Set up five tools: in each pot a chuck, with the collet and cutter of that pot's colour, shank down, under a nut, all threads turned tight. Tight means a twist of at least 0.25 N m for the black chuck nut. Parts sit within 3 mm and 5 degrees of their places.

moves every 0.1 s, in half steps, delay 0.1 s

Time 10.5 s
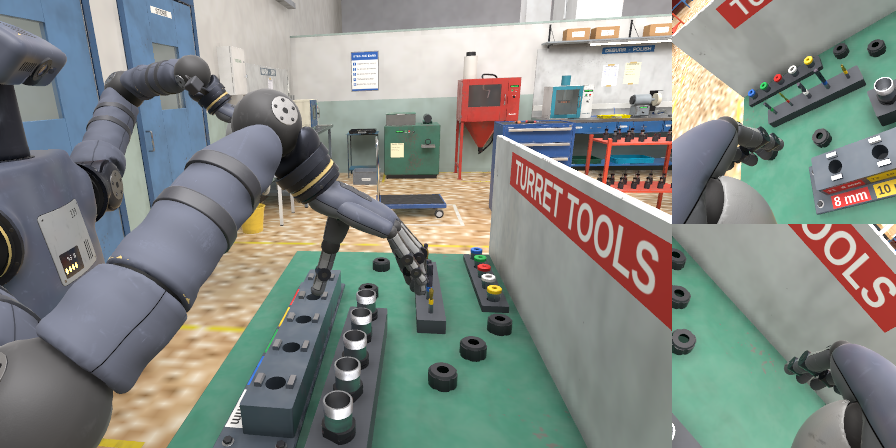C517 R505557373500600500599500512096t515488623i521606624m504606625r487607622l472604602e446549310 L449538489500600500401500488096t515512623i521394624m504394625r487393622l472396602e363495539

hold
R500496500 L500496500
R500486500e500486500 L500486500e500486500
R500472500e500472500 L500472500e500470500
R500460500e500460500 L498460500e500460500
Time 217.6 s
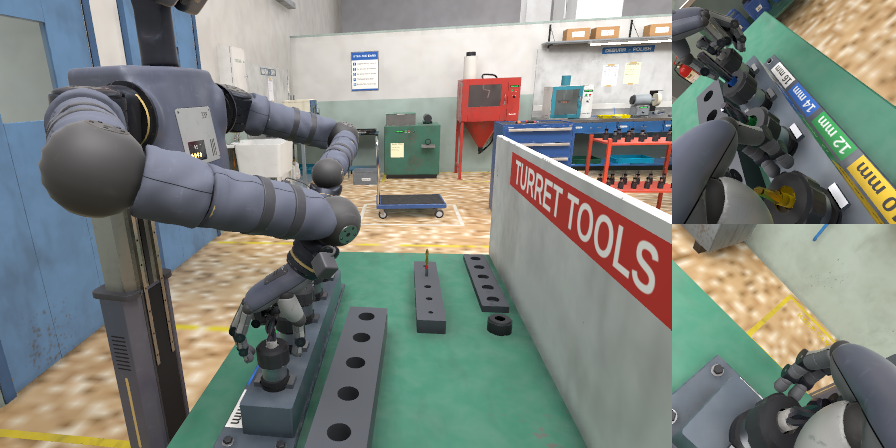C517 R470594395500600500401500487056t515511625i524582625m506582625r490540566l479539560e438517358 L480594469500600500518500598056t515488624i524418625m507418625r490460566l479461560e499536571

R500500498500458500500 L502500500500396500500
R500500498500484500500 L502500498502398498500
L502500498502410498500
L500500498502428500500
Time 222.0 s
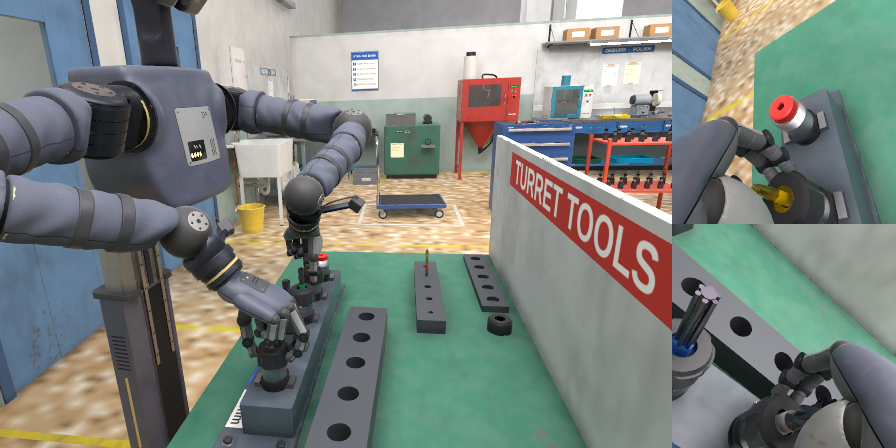C517 R470594396500600500600500491043t515516624i524574625m506574625r490543556l478542551e389515348 L481594470500600500505500400043t515484624i523427625m506426626r490458556l478458551e506523514

L500500498500552498500
L500500498500526500500
hold
hold
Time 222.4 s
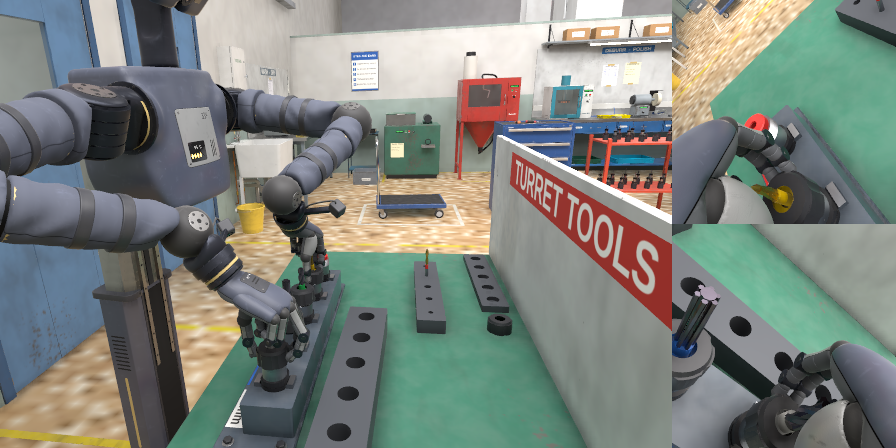C517 R470594396500600500600500491043t515516624i524574625m506574625r490543556l478542551e389516348 L481594470500600500473500404043t515484624i523427625m506426626r490458556l478458551e505519510

R502500498500498500500t500516497i499493499m500493498 L500500498500498500500t500484498i499508499m501509498r500499500
Rt500505500i500498500m500498500 L500500498500496500500t500495499i500503499m500503499r500499500
R502500498500498500500t500499500i500501500m500501500 Lt500501500i500499500m500499500r500501500
R502500498500496500500t500498500i500502500m500502500 L500502500500498500500t500502500i500498500m499498500r500501500
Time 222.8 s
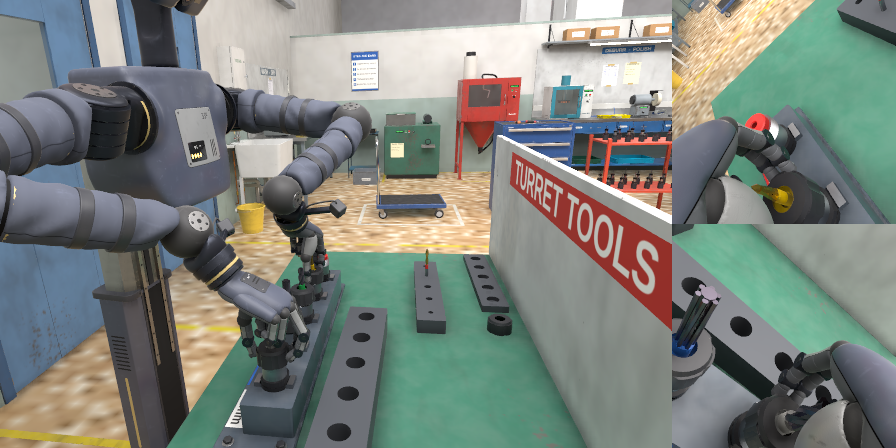C517 R470594396500600500600500491044t515515625i524574625m506574625r490543556l478542551e389516348 L481594470500600500474500403045t514485624i524426625m506425626r490457556l478458551e505519510

R500500498500490500500t500498500i500504500m500504500 L500500500500492500500t500503500i500497500m500497500
R500500500500482500500t500497500i500505500m500505500 L500500500500482500500t500504500i500496500m500496500
R498502500500464502500t500496500i500505500m500506500r500500503l500498504 L500500500500464500500t500504500i500494500m500493500r500500503l500500503
R498502502500448502500t500498500i500504500r500499504l500499503 L500500500500448500500t500501500m500495499r500501504l500501503
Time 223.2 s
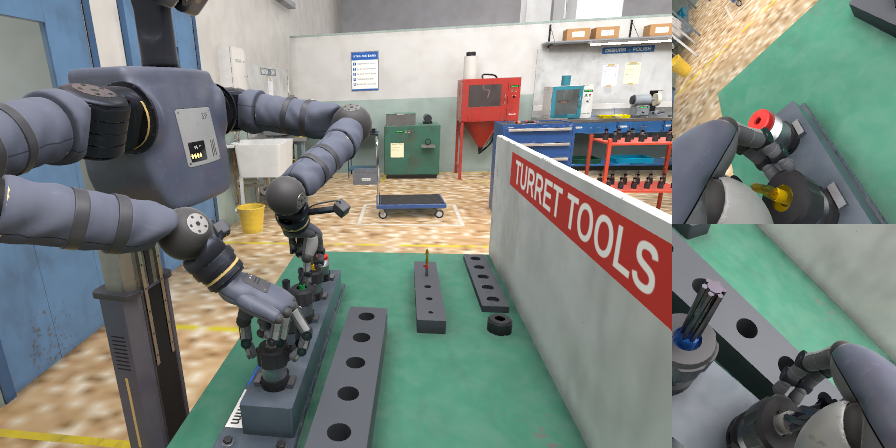C517 R470594396500600500600500502052t516512625i524579625m506579625r490543556l478542551e388515348 L481594470500600500484500401052t514489624i524422625m506421626r490458556l478459551e505520511

R500500502502442500500r500498507l501498506 L500500500500442500500r500501507l501502506
R500498500502442500500t500501500l501499504 L500500500500444500500l500501503e504510520
R500498500500442500500r500501503l500500503 L500500502500446500500t501499500r500501504l500500503
R500500500500442498500r500500502l500500502 L500500500500446500500r500500502l500500502
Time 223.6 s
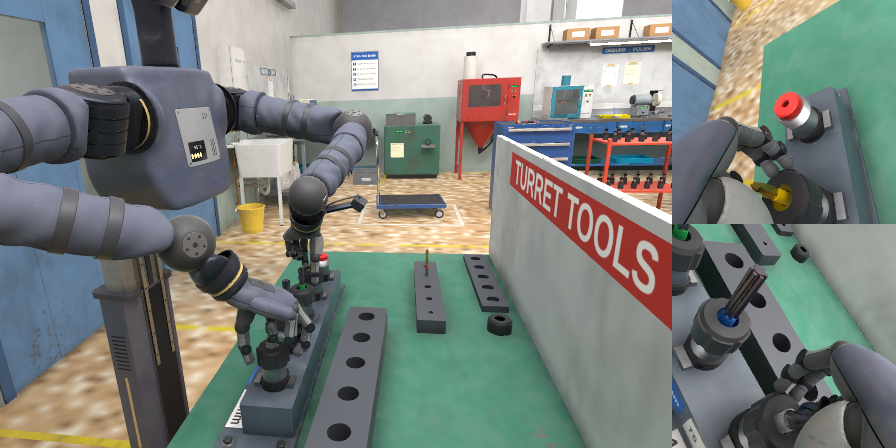C517 R470594395499600500590501543056t515511625i524582625m506582625r490541563l479539557e386513348 L481594470500600500526500403057t514489624i524418625m506417625r490459563l478460556e506523514

R500500502500442498500r500500502 L500500500500444500500r500500502
R500498502500440500500r500499502 L500500500500444500500
R500500502500438500500l501500501e538500496 L500500502500442500500r500500501l501500501e506508536
R500500502500426500500 L500500500498430500500
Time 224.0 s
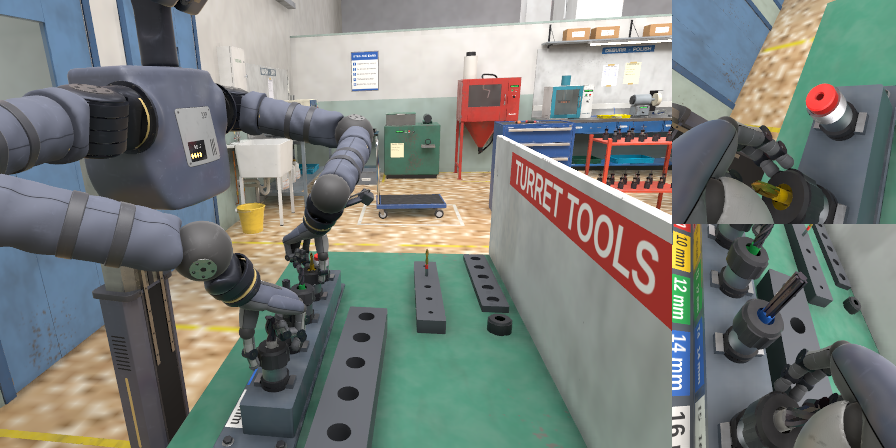C517 R470594396500600500564500577056t515511625i524582625m506582625r490541565l478539559e389514347 L481594470500600500563500422056t515489624i524418625m506417625r490460565l478460558e507526520

R500498502500410500500 L500500500498416500500
R498500504502400502500 L500500502500406500500l500501501e505512578
R500500502502396500500 L502500502500400502500
R500500502500394500500 L502500500498398500500e497506592
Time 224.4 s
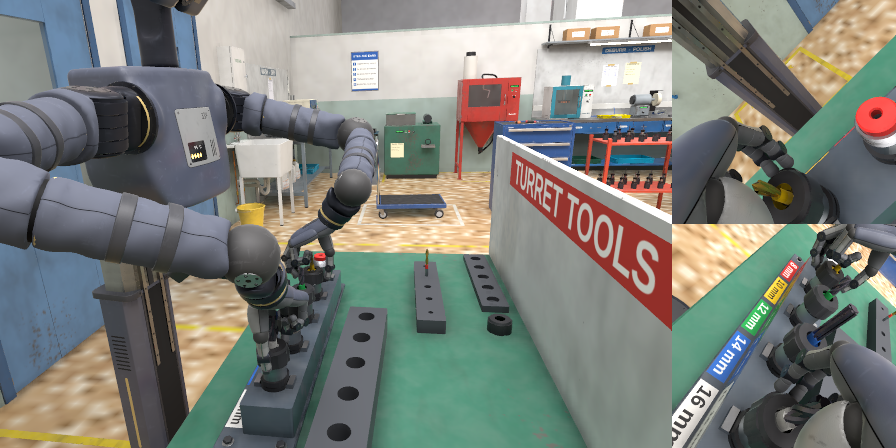C517 R470594396500600500503500600056t515511625i524582625m506582625r490540566l479539559e403515347 L481594470501600500597500475056t515489624i524418625m506417625r490460566l479461559e508529533

R498500502498394500500 L500500500500400500500
R498500500498396500500e586504521 L498498500500400500500
R498500498498396500500 L500500500498400500500
R500500498498400500500 L500500502498404500500e485484578
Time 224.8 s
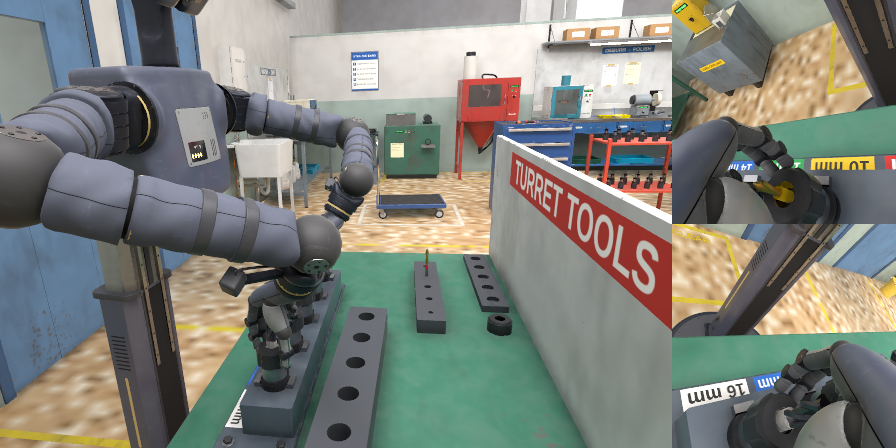C517 R470594396500600500432500573056t515511625i524582625m506582625r490540566l479539559e421517351 L481594470500600501587499548056t515489624i524418625m506417625r490460566l479461560e507530552

R500502500498406500500 L498500502498410500500
R500502498498412500500e554494524 L498498500498416500500e480502552
R498500498500412500500 L496498498500418502500e466550550
R500498500500414500500 L496500498500416502500e448594544
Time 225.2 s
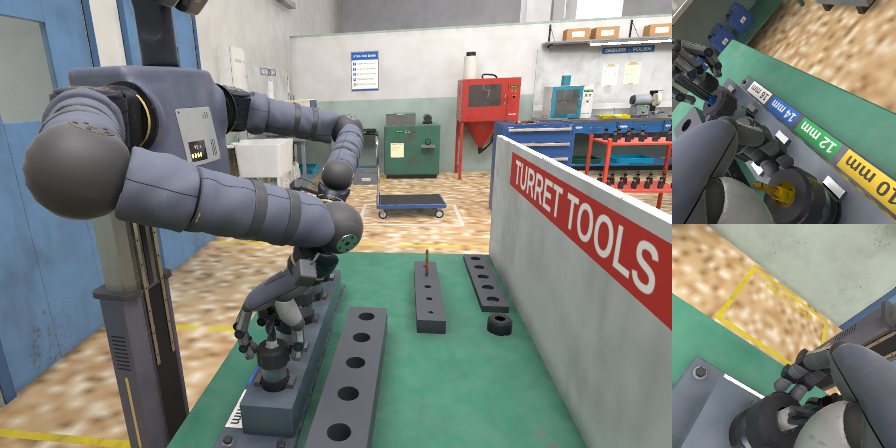C517 R470594395500600500401500513056t515511625i524582625m506582625r490540566l479539559e434517356 L481594470500600500540500592056t515489624i524418625m506417625r490460566l479461560e503528566

R500500502498422500500 L500502500500408500500e438612531
R500500500498436500500 L504502502500400498500
R498500500500462500500 L502500500502398498500
R500500498500486500500 L502498498502400500500
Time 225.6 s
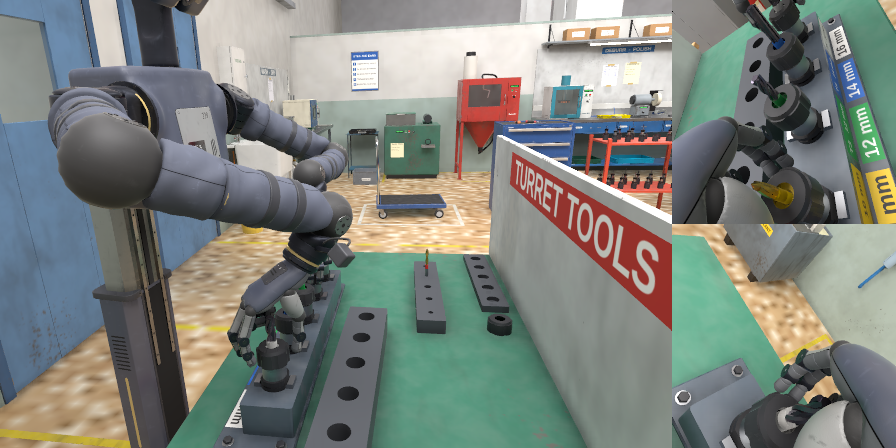C517 R470594396500600500408500461056t515511625i524582625m506582625r490540566l479539559e441516359 L481595470500600500472500596056t515489624i524418625m506417625r490460566l479461560e492548573

L502500498500412500500
L500502500500430498500
R500500502 L500500500502460498500
hold
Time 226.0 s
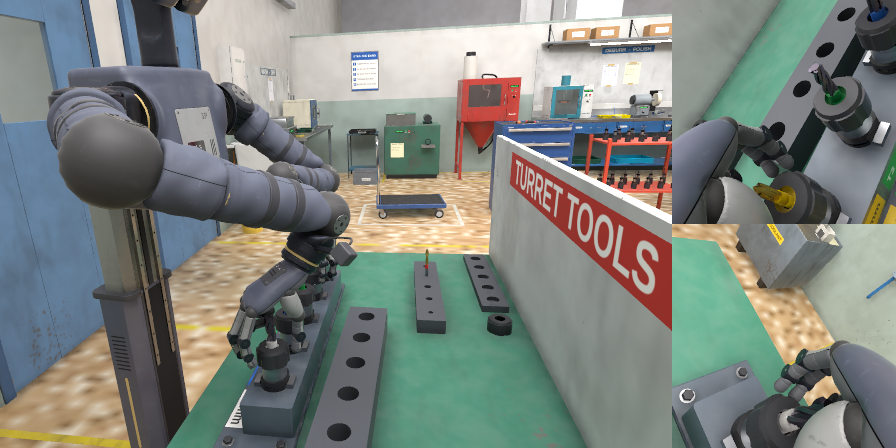C517 R470594395500600500409500458056t515511625i524582625m506582625r490540566l479539559e441516359 L481594470500600499424501565056t515489624i524418625m506417625r490460566l479461560e486563564

L500502500502498500500
hold
Rt500503500i500496500m501497500 Lt500496500i500503500m501503500
R498500500500502500500t500505500i500495500m501495500 Lt500495500i500505500m501505500
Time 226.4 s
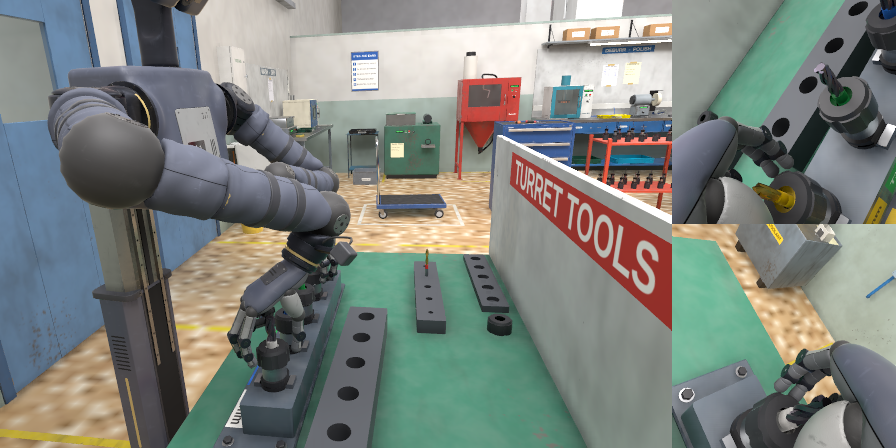C517 R470594395500600500409500458056t515511625i524582625m506582625r490540566l479539559e441516359 L481594470500600500422500563056t515489624i524418625m506417625r490460566l479461560e485564561

Ri500495500m500495500 L500500500500502500500t500495500i500505500m500505500
R500500500500502500500t499504500i500495500m500495500 Lt500501500i500505500m500505500
Rt499504500i500495500m500495500 L500500500500502500500t500501500i500505500m500505500
Rt500499500i500495500m500499500 Li500505500m500504500
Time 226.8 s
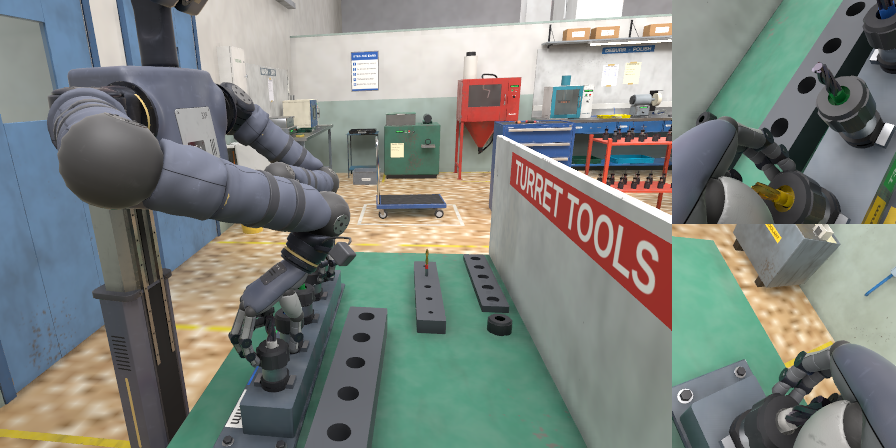C517 R470594395500600500408500460046t515515625i524576625m506577626r490540566l479539559e441516359 L481594470500600500423500563048t515487624i524424625m506424625r490460566l479461560e485564562

Rt500506499i499498500m500497499 Li500502500m500504500
R500500500500506500500t501514498i499495499m500494498r500500497l500500498 L500500502500506500500t500497500m500501500
R500500502500514500500t502522496i499492498m500490497 L500500502500514500500t500489499i499505499m500504499r500500499l500499498
R500500502500532500500t502520496i499491498r500500497l501500497 L500500502500532500500t501481498i499509498m500507498r500500497l501500497
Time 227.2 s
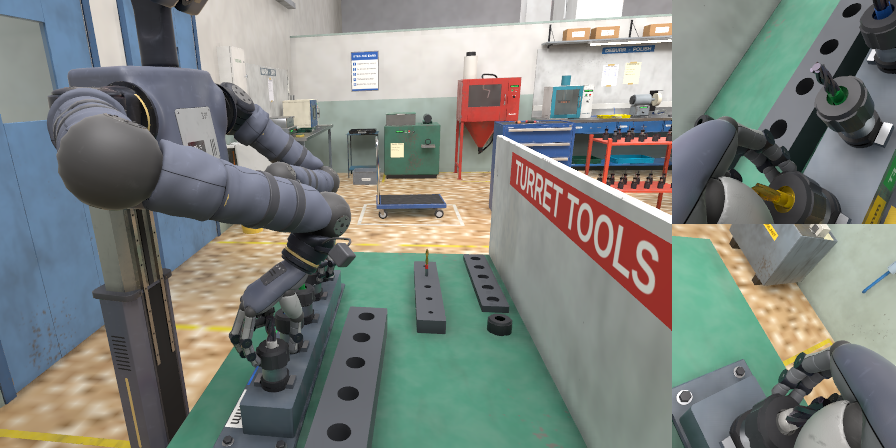C517 R470594395500600500407500463044t515517624i524575625m506576625r490541564l479539558e441516359 L481594470500600500425500566046t515487624i524426626m506426625r490460566l479461560e485564562

R500500500500552500500t502521496i499489498m499488497r500500497 L498500500500550500500t501479497i499511498m500509498l501500497
R500500500500576500500t502520496l501501498e474506486 L498500500500574500500t501479496i499513497m499510497r500500497l501499497
R500500502500594500500r500500497l500500498 L498500500500592500500r500500497l501500497
R500500502500600500500e452502476 L498500500500596500500l500500498
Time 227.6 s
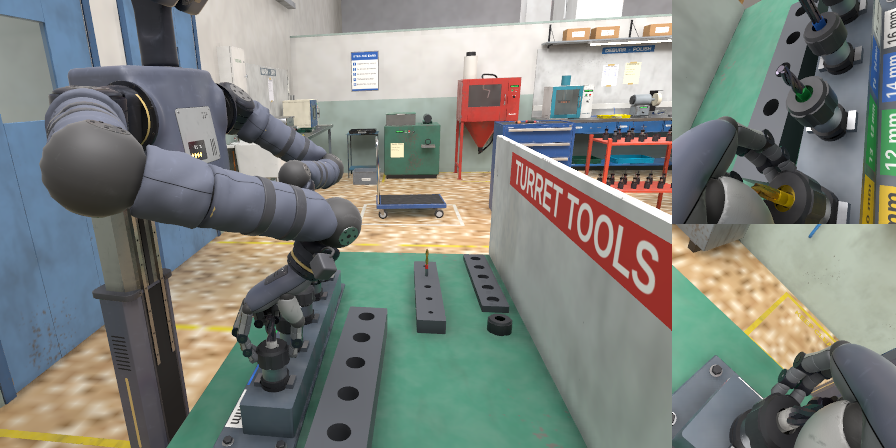C517 R470594395500600500400500507042t515518624i525574625m506576625r490540561l479540555e437517357 L481595470500600501460500592043t515484624i524426625m506427625r490460562l479460556e489556569

R500500502502598500500i498489498r500501497l500500498 L500500502500594502500m500510497r500500497l500500498
R500500502500594498500 L500500502498592502500e544426490
R500500502500592498500 L500500502498590500500t500480496r500499497l500499498
R502500502500594500500r500501498l500501498e430494479 L500500502500592500500
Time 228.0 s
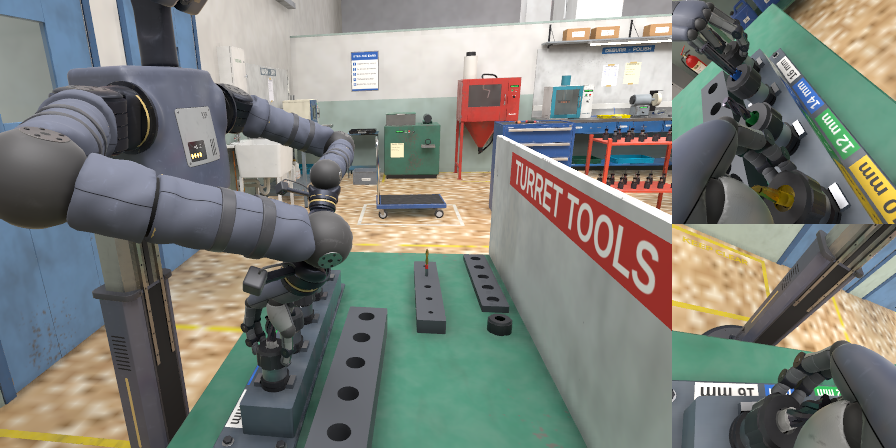C517 R470595396500600500430500571042t516518624i524574625m506575625r490541558l479540553e426518352 L481595469500600500528500596043t516484624i524426625m506427625r490460559l479460553e497540571

R502500500500598500500 L502500502502596500500
R502500500500602500500 L502500504500600500500r499499498l500499499
R502500500500604498500r499501499l500501499 L502500504500604500500
R502500500500602498500 L502500502502602500500
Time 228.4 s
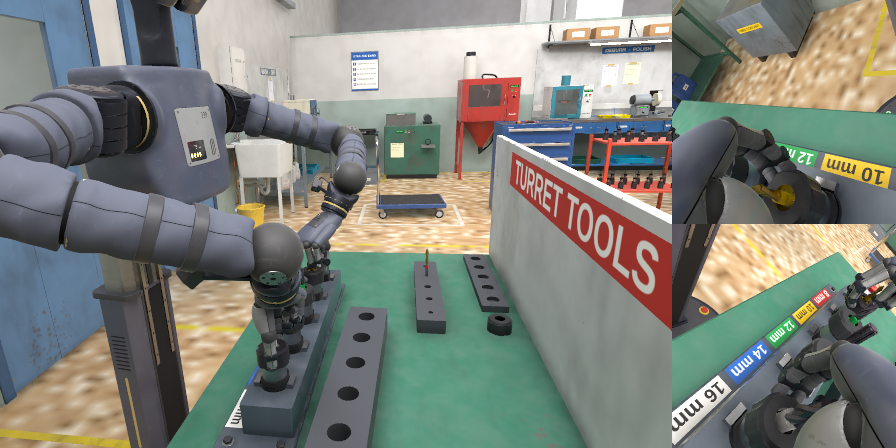C517 R470595396499600500496500600042t516518624i524574625m505575625r490542556l478541551e409517348 L480595470501600499584500554043t515484624i524426625m506427625r490459557l478459552e503535560

R504500500500596498500 L502500502502594500500
R504500498500588500500 L504500502502586500500r500498499l500499499
R504500498500574500500 L504500502502574500500
R504500500500564500500 L504500502502564500500e507482440
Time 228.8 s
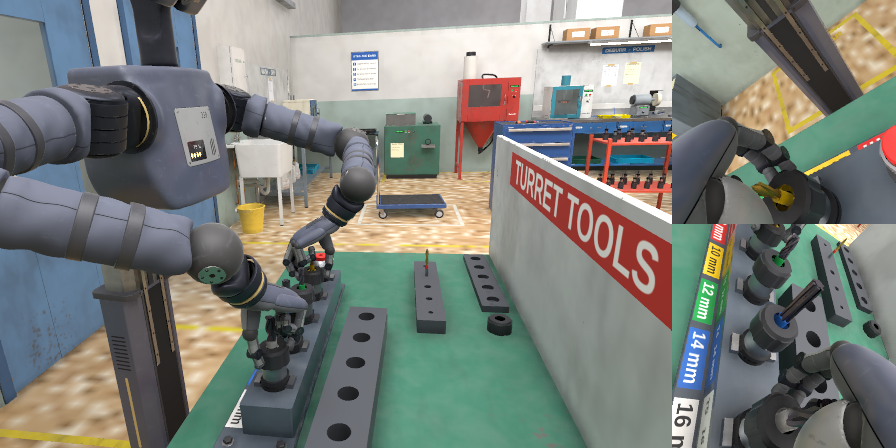C517 R470595396499600500560500580042t516517624i524574625m505575625r490543556l478542551e393514347 L480595470500600499600500491043t515484624i524426625m506427625r490457556l478458551e506536543

R502500500500558500500 L504500502502558498500
R502500498500556500500 L504500502502556498500e504478450
R502500498500556500500 L504500502502556498500
R502500498498558500500 L504500500500556498500
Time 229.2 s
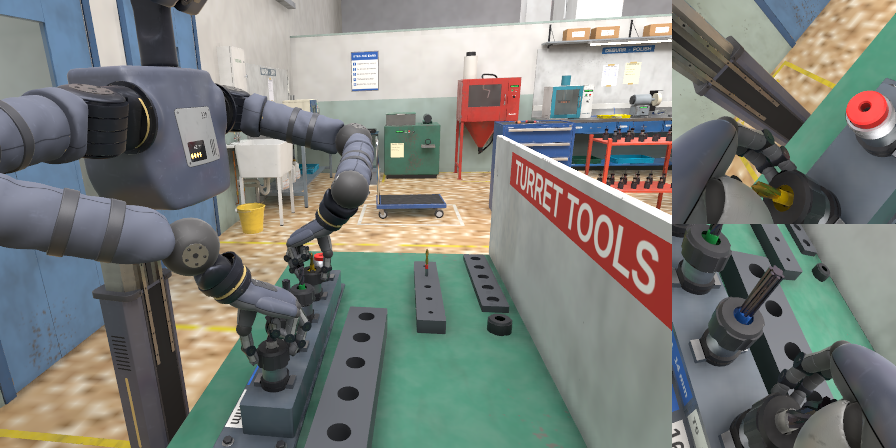C517 R470595396499600500588500548042t516517624i524574625m505575625r490543556l478542551e387513348 L480595470499600500587500451043t515484624i524426625m506427625r490457555l478458551e507532531

R502500498498558500500t499521495m501490497 L504500500500556498500
R502500498500560500500 L504500500500568498500
R504500498500562498500 L504500500500586498500e497462440
R504500498500548498500e524506498 L504500500502600498500e497446434
